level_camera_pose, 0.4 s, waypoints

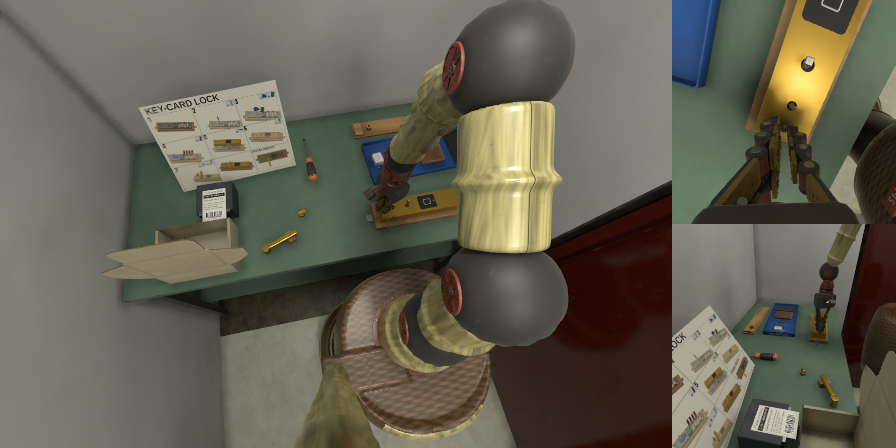R 161 863 422, 0 100 0, 56 0 -83, 7. Base. Camera 939, 0 92 39, 100 0 0
R540716355500600500556500417007 B500500500

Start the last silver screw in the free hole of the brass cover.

R540716356500600500489500401000
